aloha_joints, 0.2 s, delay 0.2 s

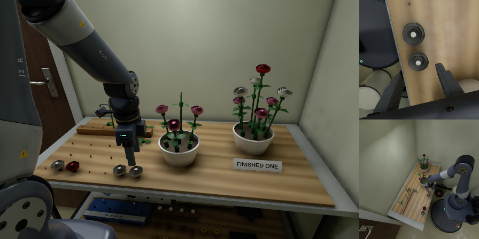R joints 19 26 113 0 41 72, 369 -104 100, -1 1 -100, 100 -2 -1, 54. Torso joints 523. Base. Camera -108 -255 477, 88 1 -48, -1 -100 -4
[0.330, 0.455, 1.981, 0.009, 0.715, 1.252, 0.50, 0.523, 0.000, 0.000, 0.000]

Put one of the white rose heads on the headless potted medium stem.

[0.329, 0.527, 2.005, 0.009, 0.607, 1.235, 0.50, 0.523, 0.000, 0.000, 0.000]
